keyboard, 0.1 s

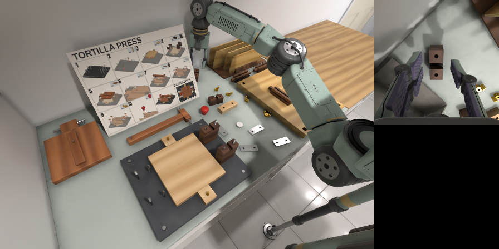R 64 493 779, 0 100 0, 99 0 -13, 44. Base. Camera 1444, 2 78 63, 100 -3 0

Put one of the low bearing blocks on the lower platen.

> f6
